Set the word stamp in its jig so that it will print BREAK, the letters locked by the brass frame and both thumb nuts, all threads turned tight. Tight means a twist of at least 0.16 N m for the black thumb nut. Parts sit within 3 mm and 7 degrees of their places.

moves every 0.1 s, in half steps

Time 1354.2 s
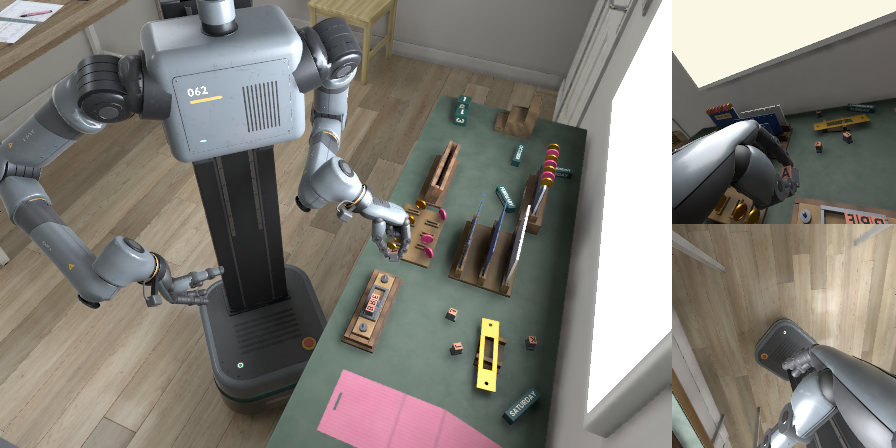C548 R433721407582540541455589504096t517487622i529606623m506607625r482607621e335668440 L534712427517594471402513485003t517468623i525441625m506455563r486458556e496691524

hold
hold
B500500499
B500500489
B500500471
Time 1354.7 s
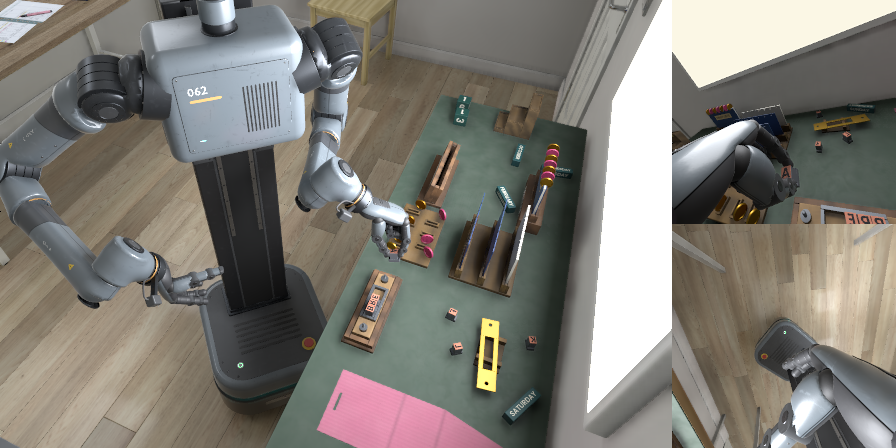C548 R432721407582540541455589504096t517487622i529606623m506607625r482607621e335668441 L533712427517594471402513486003t517468623i525441625m506455563r486458556e496691524

R498500500 L500500498 B500500453
B500500447
L498500498 B500500453
B500500469
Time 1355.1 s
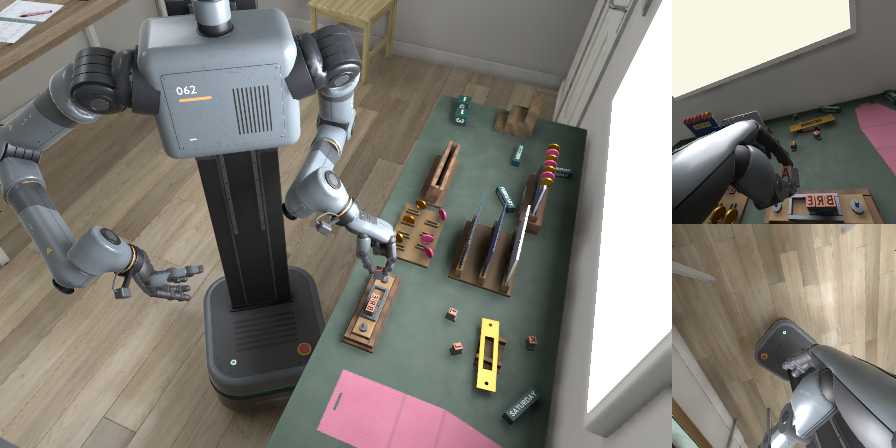C548 R421721409587540528456589511096t517487622i529606623m506607625r482607621e329668457 L523712414513594469401513500003t517468623i525441625m506455563r486458556e502691515

B500500488
R504500499 L502500502
L502500502
hold
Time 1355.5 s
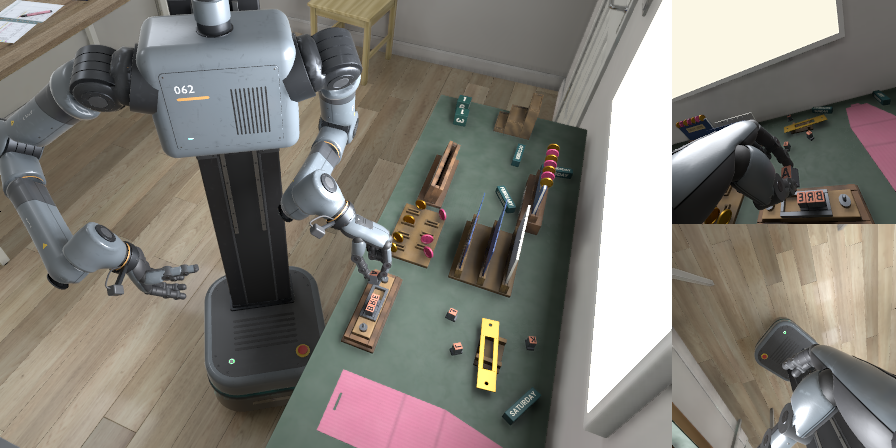C548 R420721410588540526456589512096t517487622i529606623m506607625r482607621e329668459 L522712412512594469401513502003t517468623i525441625m506455563r486458556e502691514

hold
hold
hold
L508498488500498502500
